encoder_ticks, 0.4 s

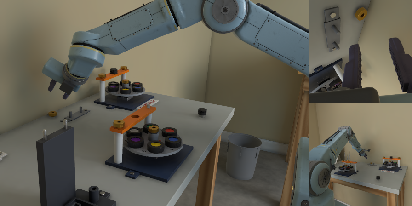R joints -20 59 2 58 -59 46 -71, 809 198 91, 62 -24 -75, 76 41 50, 33. Torso joints 506. Base. Camera 224 867 367, 39 -86 -32, -90 -43 5
1817,2719,2068,2703,1379,2573,1243,33,506,0,0,2048

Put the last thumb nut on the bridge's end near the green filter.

1839,2817,2058,2598,1267,2522,866,33,506,0,0,2048
